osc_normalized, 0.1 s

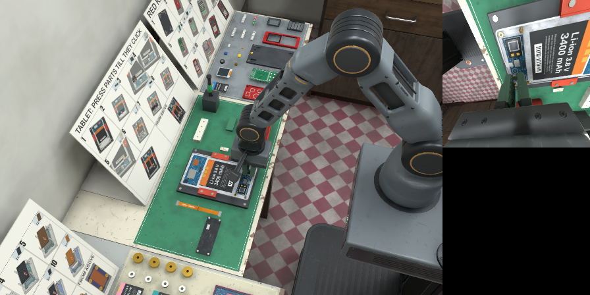R 451 13 45, 0 0 -100, 100 1 0, 9. Base. Camera 294 742 1121, 19 -57 -80, -96 -29 -1

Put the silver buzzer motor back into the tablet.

[0.000, 0.000, -0.038, 0.000, 0.000, 0.000, 0.85, 0.000, 0.000, 0.000]
